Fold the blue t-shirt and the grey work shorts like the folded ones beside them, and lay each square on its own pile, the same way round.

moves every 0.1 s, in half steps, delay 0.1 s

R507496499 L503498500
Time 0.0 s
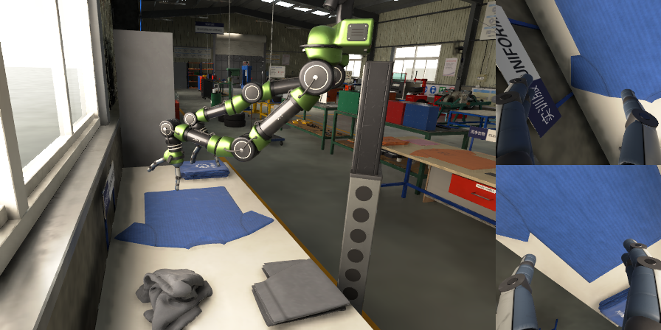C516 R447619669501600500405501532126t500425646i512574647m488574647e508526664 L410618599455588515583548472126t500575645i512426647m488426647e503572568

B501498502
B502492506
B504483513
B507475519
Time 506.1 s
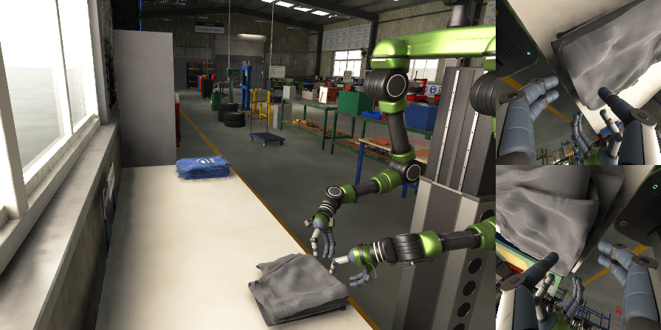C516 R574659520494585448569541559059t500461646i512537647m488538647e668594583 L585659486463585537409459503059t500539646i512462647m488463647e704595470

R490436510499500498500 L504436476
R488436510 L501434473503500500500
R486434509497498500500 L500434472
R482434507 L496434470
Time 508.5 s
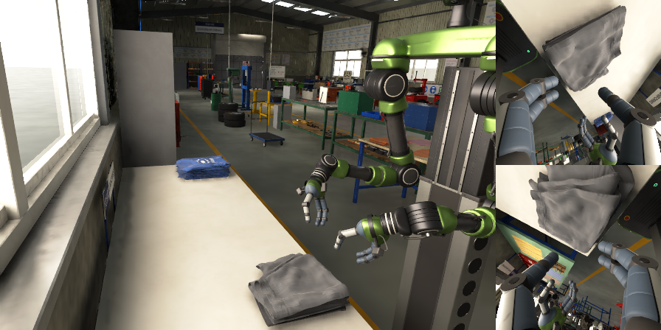C516 R565627522495584445569542558060t500461646i512538647m488538647e664597578 L582627470463584540409458503059t500539646i512462647m488462647e698597480

done
